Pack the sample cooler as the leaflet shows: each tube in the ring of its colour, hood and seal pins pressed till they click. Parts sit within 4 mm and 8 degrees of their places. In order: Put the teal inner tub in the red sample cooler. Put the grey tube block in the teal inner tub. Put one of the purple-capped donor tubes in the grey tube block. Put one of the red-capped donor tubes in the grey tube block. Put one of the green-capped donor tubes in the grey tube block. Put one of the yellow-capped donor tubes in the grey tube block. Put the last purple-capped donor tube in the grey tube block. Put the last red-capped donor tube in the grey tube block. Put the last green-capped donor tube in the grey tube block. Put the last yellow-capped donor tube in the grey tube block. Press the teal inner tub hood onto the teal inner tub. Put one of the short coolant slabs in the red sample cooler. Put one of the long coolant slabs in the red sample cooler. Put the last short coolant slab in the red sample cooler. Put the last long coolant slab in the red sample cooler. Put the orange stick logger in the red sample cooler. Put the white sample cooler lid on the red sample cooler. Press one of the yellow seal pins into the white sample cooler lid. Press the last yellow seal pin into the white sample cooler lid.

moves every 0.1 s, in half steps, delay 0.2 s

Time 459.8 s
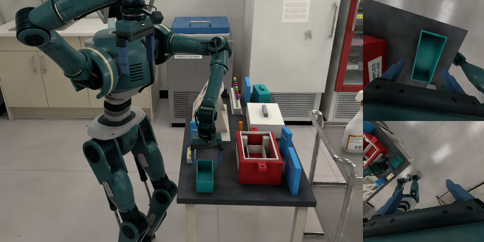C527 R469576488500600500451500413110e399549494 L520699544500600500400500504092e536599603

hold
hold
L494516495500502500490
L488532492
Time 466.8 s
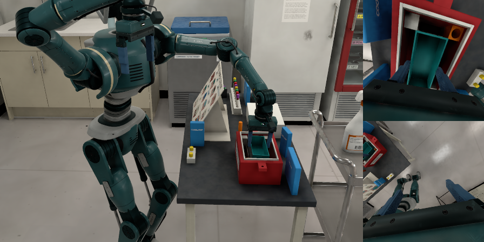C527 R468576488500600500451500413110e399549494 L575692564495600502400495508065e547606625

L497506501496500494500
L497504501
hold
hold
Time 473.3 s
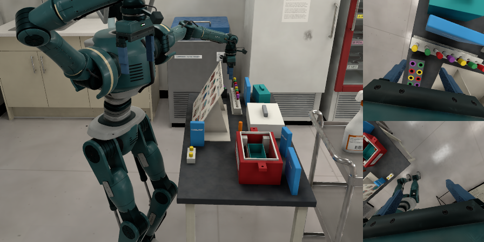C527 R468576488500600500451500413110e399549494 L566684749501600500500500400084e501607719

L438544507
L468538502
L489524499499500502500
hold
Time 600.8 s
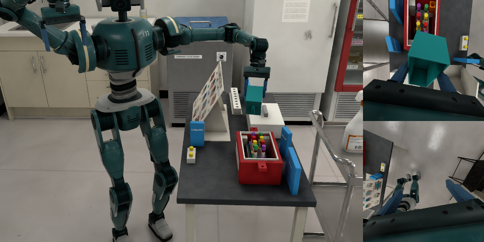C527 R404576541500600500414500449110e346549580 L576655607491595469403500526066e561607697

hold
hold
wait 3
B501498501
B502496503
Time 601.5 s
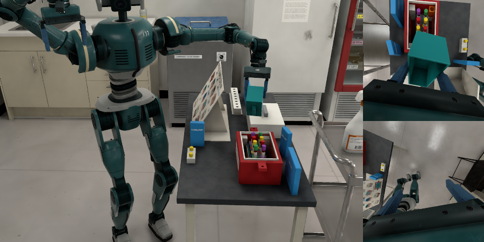C527 R404576541500600500414500449110e346549580 L576655606491594467404500527066e561607697

B504492505
B506489507
B508486509
B509483511
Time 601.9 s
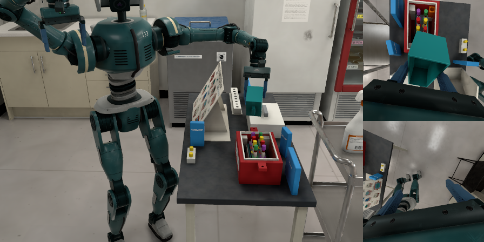C527 R404576538499600500415499448110e346549578 L575655605491594467403500526066e560607696

B511480514
B513477516
B514475517
B515473518
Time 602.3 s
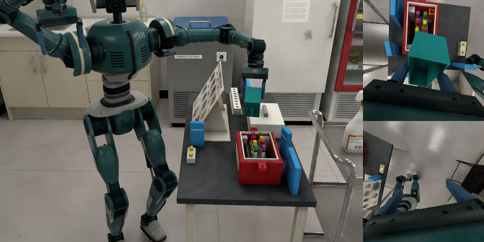C527 R404576530500600500417499445110e344549568 L573655603493594467403500522066e555607694

B517470520
B518468521
B519466523
B520464524
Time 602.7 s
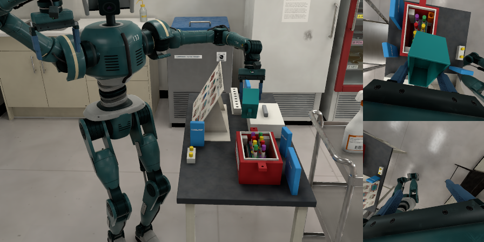C527 R404576517499600500420499440110e343549553 L569655599494594467401500517066e546607689

B521463525
B522462525
B522461526
B522460527
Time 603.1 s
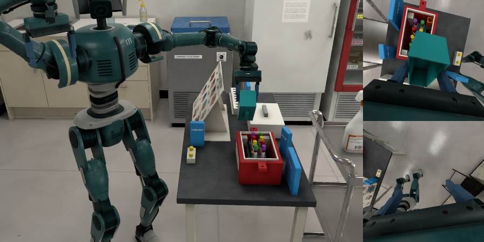C527 R406576500500600500424500435110e342549532 L565655594497594466401500510066e536607682

B523460527
B523459527
B523459527
B523460528
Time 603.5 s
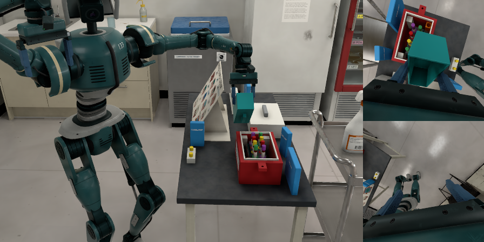C527 R409576482500600500429500429110e343549509 L560655587499594466400500502066e525607673

B523461527
B522461526
B521462525
B520463525
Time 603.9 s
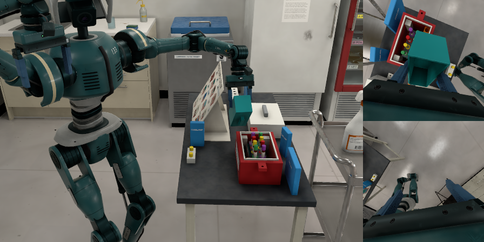C527 R414576464500600500435499424110e346549485 L556655581502594466400500494066e514607663

B520465524
B519467522
B518469521
B516471520
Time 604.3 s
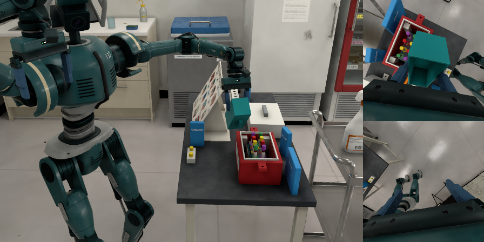C527 R419576447500600500441500419110e350549464 L553655575504594466401500487066e505607654

B515473518
B513475516
B512478514
B510481513
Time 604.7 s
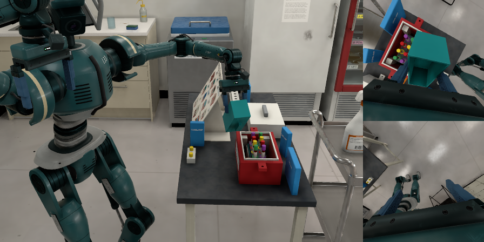C527 R424576435500600500445500416110e355549447 L551655570506594467402500482066e498607646

B509484511
B507487509
B506490506
B504494504
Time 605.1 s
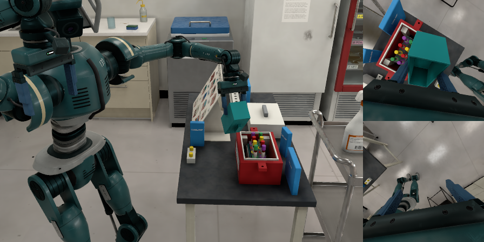C527 R428576428500600500448500414110e358549436 L549655566507594467402500478066e494607640

B502497502
hold
hold
hold
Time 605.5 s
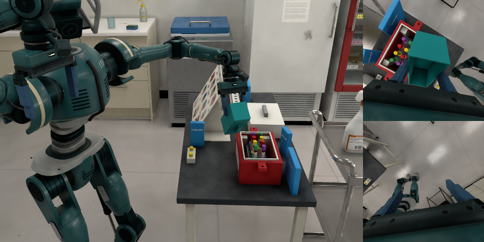C527 R429576425500600500449500414110e360549432 L549655565508594467403500477066e492607638

hold
L494500495494504499500
L487498487486508497500
L476496477476512495500
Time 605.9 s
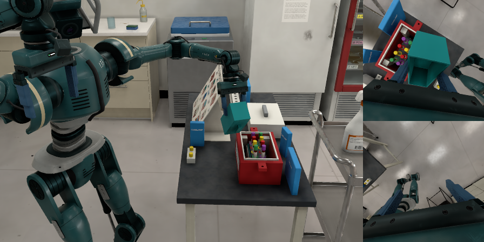C527 R429576425500600500449500414110e360549432 L549655565508594467403500478066e492607638

L468494470470514494500
L464496469467516494500
L465496467466516496500
L463504466463518497500
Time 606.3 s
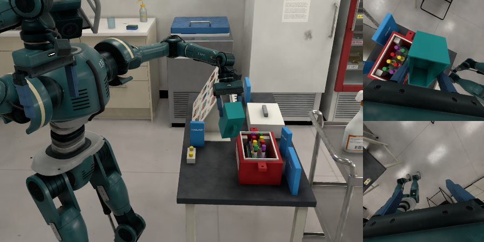C527 R429576425500600500449500414110e360549432 L544654560507586450401500486066e488606642

L459516466463518497500
L457542465464518500500
L457564465466520501500
L460576469468520502500
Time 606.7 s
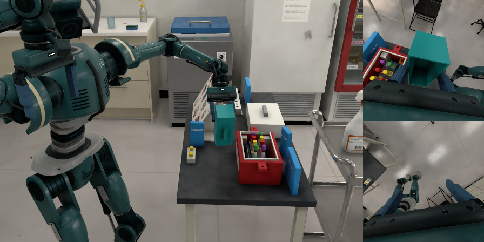C527 R429576425500600500449500414110e360549432 L536656553501570429400500498066e483606646

L463574472472516502500
L472570479479512501500
L483566489488508501500
L493564496
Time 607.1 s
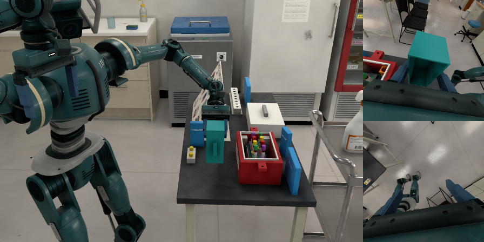C527 R429576425500600500449500414110e360549432 L528672547491553416401499510066e485610644

L498564499
L500556500
L500544500498500499500
L500524500
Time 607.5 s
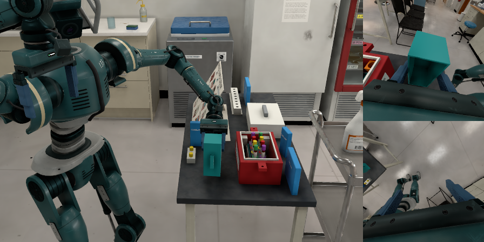C527 R429576425500600500449500414110e360549432 L526685546489550414401500513066e488617641

hold
L500500500
hold
hold
hold
